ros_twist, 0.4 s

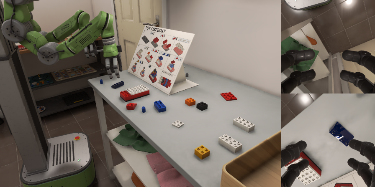R 433 -308 91, 9 -3 -100, 35 94 0, 70, tips 18 -43 145, 18 43 145, -18 43 145, -18 -43 145. L 361 103 76, 10 -3 -100, 26 97 0, 40, tips 18 28 131, 18 -28 130, -18 -28 130, -18 28 130. Base. Camera 265 -1333 469, 24 86 -44, 95 -30 -7

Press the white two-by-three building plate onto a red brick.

right_twist: {linear: {x: 0.000, y: 0.004, z: 0.001}, angular: {x: 0.00, y: 0.00, z: 0.00}}
right_gripper: {position: 0.070}
right_thumb: {thumb_x: 0.000, thumb_y: 0.000, thumb_z: 0.000}
right_index: {index_x: 0.000, index_y: 0.000, index_z: 0.000}
right_middle: {middle_x: 0.000, middle_y: 0.000, middle_z: 0.000}
right_ring: {ring_x: 0.000, ring_y: 0.000, ring_z: 0.000}
left_twist: {linear: {x: 0.000, y: 0.004, z: -0.001}, angular: {x: 0.00, y: 0.00, z: 0.00}}
left_gripper: {position: 0.039}
left_thumb: {thumb_x: 0.000, thumb_y: 0.000, thumb_z: 0.000}
left_index: {index_x: 0.000, index_y: 0.000, index_z: 0.000}
left_middle: {middle_x: 0.000, middle_y: 0.000, middle_z: 0.000}
left_ring: {ring_x: 0.000, ring_y: 0.000, ring_z: 0.000}
cmd_vel: {linear: {x: 0.078, y: 0.279}, angular: {z: -0.388}}
